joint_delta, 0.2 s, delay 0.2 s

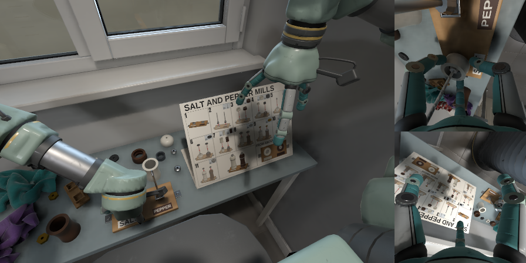R joints 120 63 -84 124 -113 139 103, 336 -303 333, 0 0 -100, 0 100 0, 142, tips 0 -82 147, 71 41 147, -71 41 147. L joints 103 7 -129 129 -141 87 -50, 389 83 43, 33 19 -93, -82 -44 -38, 53, tips 0 28 147, 33 -19 146, -33 -19 147. Torso joints 326. Base. Head -21 44. Camera 102 -31 584, 67 -26 -70, -36 -93 0

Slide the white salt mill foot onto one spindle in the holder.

L493498496496493499503485t500499500i490502498m510501498 B500500500
